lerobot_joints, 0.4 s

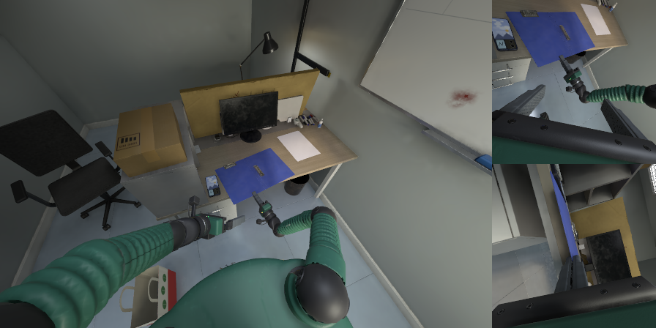R joints 53 114 26 80 113 73 -112, 580 -256 754, 98 17 -1, 2 -3 100, 1. L joints -20 6 1 146 102 28 76, 367 -53 1051, 29 -61 -73, -58 -72 38, 110. Torso joints 696. Base. Head -20 50. Camera 105 -28 1679, 60 -22 -77, -34 -94 0
{"right_j1.pos": 52.8, "right_j2.pos": 114.2, "right_j3.pos": 25.9, "right_j4.pos": 80.2, "right_j5.pos": 113.1, "right_j6.pos": 72.8, "right_j7.pos": -112.0, "right_grip.pos": 1, "left_j1.pos": -19.6, "left_j2.pos": 6.3, "left_j3.pos": 1.5, "left_j4.pos": 146.0, "left_j5.pos": 101.7, "left_j6.pos": 28.5, "left_j7.pos": 75.5, "left_grip.pos": 100, "t1.pos": 696.0, "forward.pos": 0.0, "left.pos": 0.0, "turn_left.pos": 0.0, "pan.pos": -20.0, "tilt.pos": 50.0}

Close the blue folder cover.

{"right_j1.pos": 57.7, "right_j2.pos": 111.2, "right_j3.pos": 29.1, "right_j4.pos": 88.8, "right_j5.pos": 113.1, "right_j6.pos": 71.5, "right_j7.pos": -97.3, "right_grip.pos": 0, "left_j1.pos": -19.7, "left_j2.pos": 6.2, "left_j3.pos": 1.5, "left_j4.pos": 146.0, "left_j5.pos": 101.7, "left_j6.pos": 28.5, "left_j7.pos": 75.5, "left_grip.pos": 100, "t1.pos": 696.1, "forward.pos": 0.0, "left.pos": -0.1, "turn_left.pos": 0.0, "pan.pos": -19.9, "tilt.pos": 50.0}
